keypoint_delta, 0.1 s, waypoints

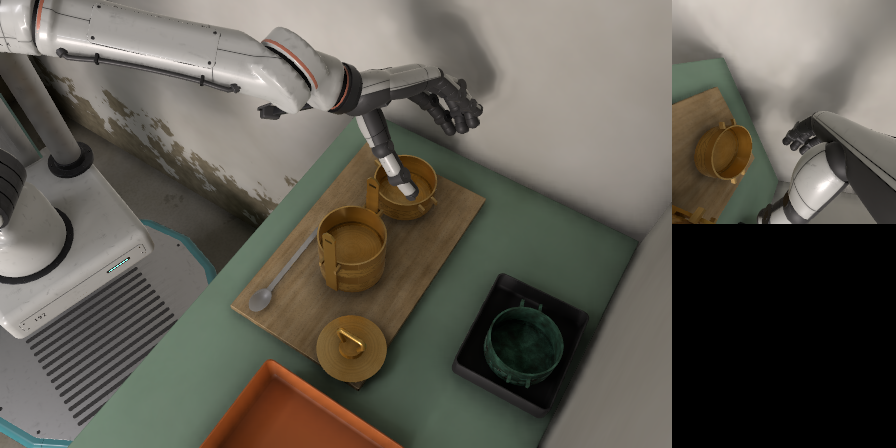R 124 752 600, 56 76 -34, 53 0 85, 119, tips 21 -4 176, 30 136 178, 6 136 178, -18 137 173, -39 134 152. Base. Camera 908, -2 84 54, 100 3 0

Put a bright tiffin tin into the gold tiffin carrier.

R466527527510502505496503513t500501500i500500500m500500500r500500500l499503499 B499501500
